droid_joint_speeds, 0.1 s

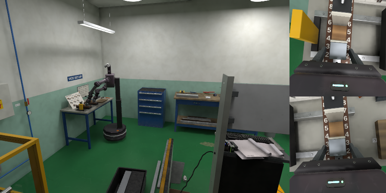R joints 26 10 -66 91 -52 -90 -44, 407 28 104, 44 -16 -89, -35 -94 0, 75. L joints 79 62 -124 101 -19 -19 -82, 496 273 104, 44 -16 -88, -34 -94 0, 75. Torso joints 884. Base. Camera -346 3408 1052, -10 -96 -25, -100 10 0

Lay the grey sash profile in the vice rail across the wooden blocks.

[-0.28, -0.02, 0.44, 0.43, -0.19, -0.38, -0.16, 0.32, 0.11, 0.11, 0.04, 0.14, -0.13, -0.02, 0.02, 0.32, 0.001, 0.000, 0.000, 0.00]
